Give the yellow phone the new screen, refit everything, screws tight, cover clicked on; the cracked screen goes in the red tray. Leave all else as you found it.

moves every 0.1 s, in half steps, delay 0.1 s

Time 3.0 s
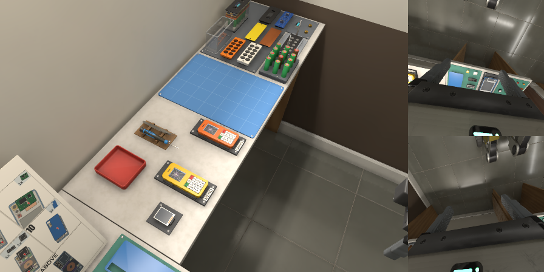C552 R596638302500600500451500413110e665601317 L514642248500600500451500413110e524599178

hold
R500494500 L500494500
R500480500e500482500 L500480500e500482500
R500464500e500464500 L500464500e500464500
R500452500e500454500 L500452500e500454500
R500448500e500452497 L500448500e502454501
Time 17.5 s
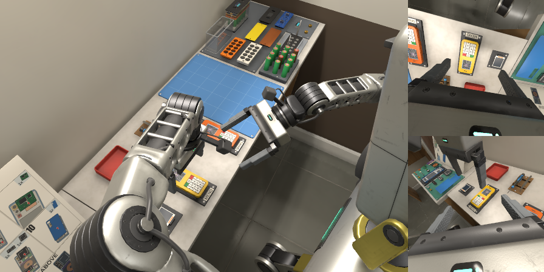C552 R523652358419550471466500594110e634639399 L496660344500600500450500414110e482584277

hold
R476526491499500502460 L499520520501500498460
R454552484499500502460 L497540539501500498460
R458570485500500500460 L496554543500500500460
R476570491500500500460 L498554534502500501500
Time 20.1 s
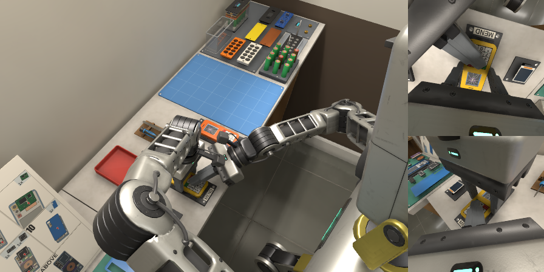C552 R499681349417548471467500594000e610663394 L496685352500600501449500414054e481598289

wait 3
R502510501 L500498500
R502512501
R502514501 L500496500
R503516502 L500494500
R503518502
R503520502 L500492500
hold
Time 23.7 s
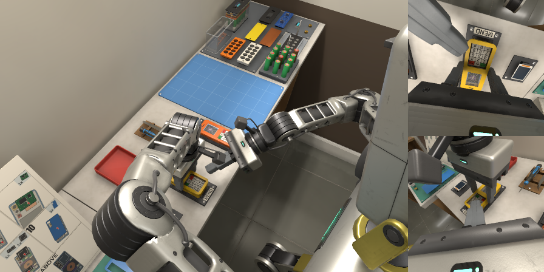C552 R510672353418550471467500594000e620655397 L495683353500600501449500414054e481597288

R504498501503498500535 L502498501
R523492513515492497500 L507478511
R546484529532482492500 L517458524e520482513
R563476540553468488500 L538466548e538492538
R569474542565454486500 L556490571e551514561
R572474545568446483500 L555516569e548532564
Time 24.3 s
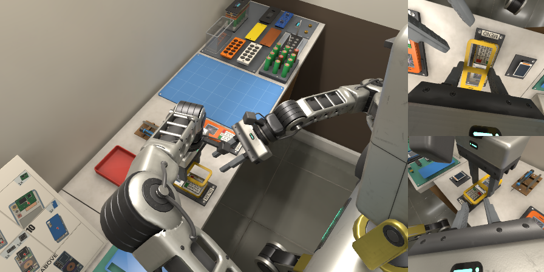C552 R520668359426562474451476584035e628642400 L501677360500600500449500414054e489597296

R572472545565442480500 L542532557e540536552
R572472545562438478500 L522548530
R572474545557434477500 L507556511
R572472545553430476500 L500544500
R572472545550428473500 L500524500
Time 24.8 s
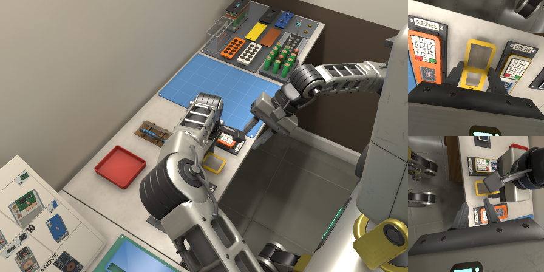C552 R539660371453586483413457522035e632631401 L509687370500600500449500414054e494606304

R572472547544424471500 L500508500
R572474547538422469500 L500502500500500500510
R571474546531422468500 L500504500
R569472545526424467500 L500506500
R564474541518436471500e502482501 L500506500
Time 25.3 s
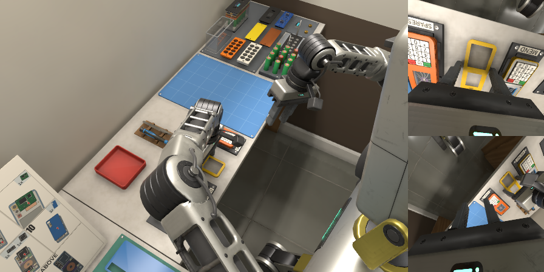C552 R559653383486599494416485447035e631626401 L509689370500600500449500414065e494606305

R554480535510454478500e514476496 Le496508499
R532490521506476487500
hold
R500500503501498498500
hold
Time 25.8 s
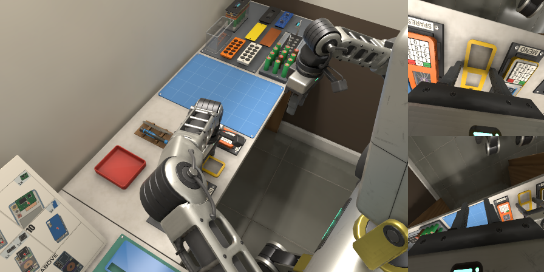C552 R568649389500600500434500425035e633623401 L509689370500600500449500414064e493607305

hold
hold
L500478500
L498452496
L494438482
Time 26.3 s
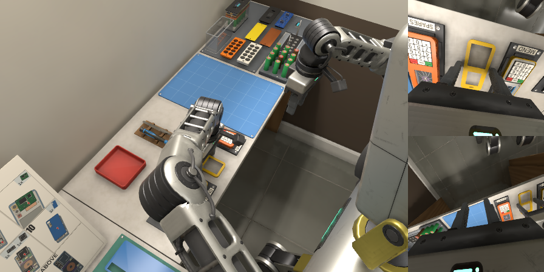C552 R568649389500600500434500425035e633623401 L509684370500600500449500414064e493604303

L487446462500500500486
L477466436e465450444
L469488417
L473508422
L481518441
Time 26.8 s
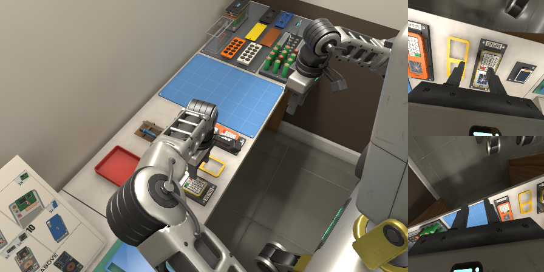C552 R568649389500600500434500425035e633623401 L503677353500600501449501414050e484594289

L489514468
hold
hold
hold
hold
hold
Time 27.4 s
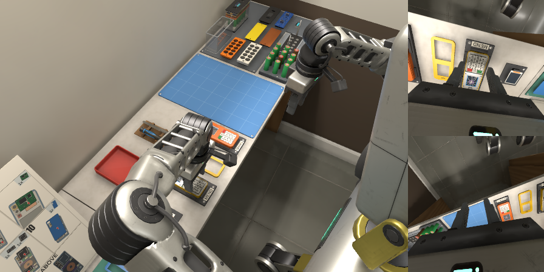C552 R568649389500600500434500425035e633623401 L502679349500600500449500414050e482594286

L501500498
hold
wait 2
L500514500500500500495
L500526500
L500526500
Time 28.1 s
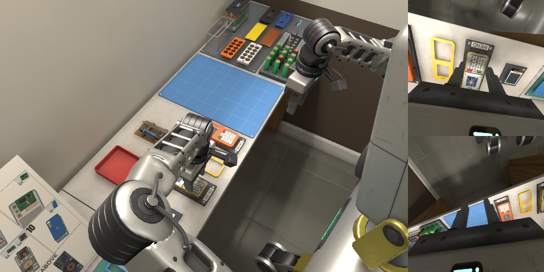C552 R568649389500600500434500425035e633623401 L502681349500600500449500414045e481595287

L500514500
L500508500500498500500
L500508500
hold
hold
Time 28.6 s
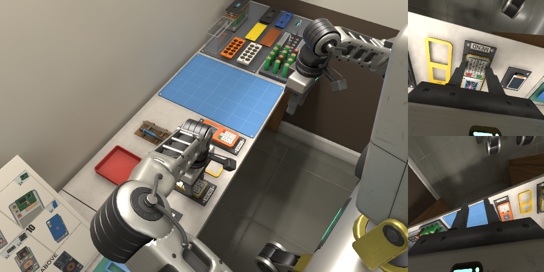C552 R568649389500600500434500425035e633623401 L502684349500600500450500414045e481597288

L500504500500500500460
L500504500500500500460
L500504500500500500490
L500504500500500500490
L500504500500500500490
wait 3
L500496500
L500486500e502490497
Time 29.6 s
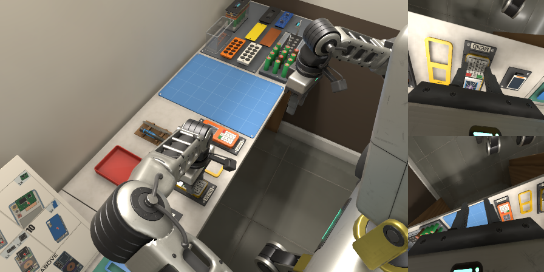C552 R568649389500600500434500425035e633623401 L502684349500600500450500414038e481596288

L497468500e503480490
L488458498e500480484
L455468489e485490470
L417484482e471504459
R498500499 L397496479e467514458
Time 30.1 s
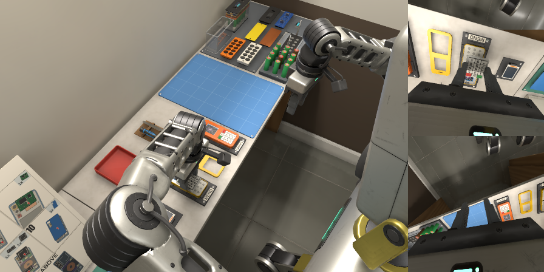C552 R568649389500600500434500425035e633623401 L492676347500600501450500414038e479594281

L392500478500502500500e470516461
L392500478
L392502478
L392502478
L394502479
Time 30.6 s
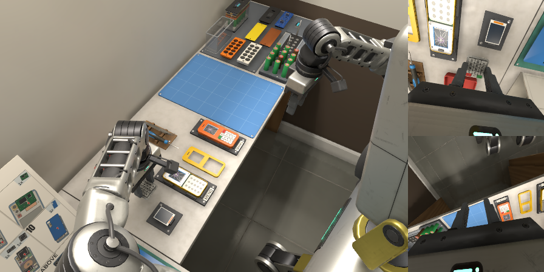C552 R568649389500600500434500425035e633623401 L463677341500600501449501414038e471600272

L407512482e481540485
L426528484
L456546491
L484554498
L497544500
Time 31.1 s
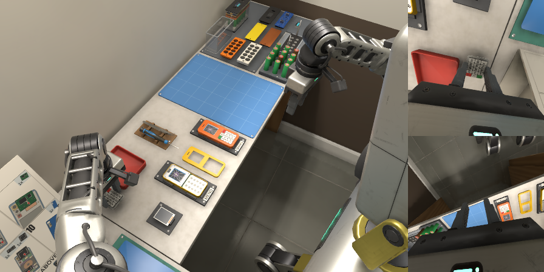C552 R568649389500600500434500425035e633623401 L447685337500600500449500414038e468610271

L502524501
L502508501
L503502500500500500510
L500500500500500500507
hold
